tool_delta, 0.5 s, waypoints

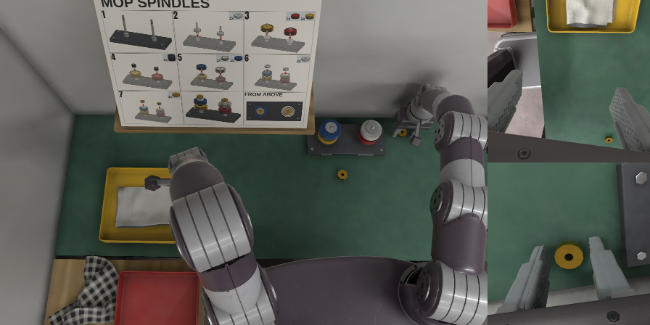R 486 1262 531, 0 100 -1, -100 0 4, 43. L -100 977 245, 0 100 -1, 19 1 98, 93. Base. Camera 1287, 0 95 32, 100 1 0

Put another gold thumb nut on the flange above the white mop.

R500499513500500500500 L500500500 B500500500
